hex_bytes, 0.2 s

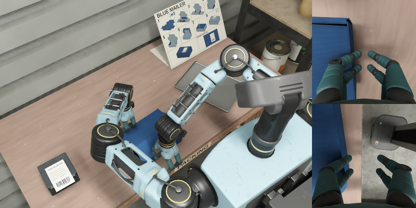R 40 1078 596, 0 100 0, 64 0 -77, 56, tips 19 -35 131, 19 38 131, -19 38 131, -19 -35 131. L -134 1113 792, -5 100 5, -64 -7 76, 13, tips 19 16 131, 19 -13 130, -19 -13 130, -19 16 131. Base. Camera 1193, 0 78 63, 100 0 0

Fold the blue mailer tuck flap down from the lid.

80573685A90B7FE8026DA8007D97FF8008008008008008008007E07F5800800800800800800D178008008008007F08058007E1811800800800800800800
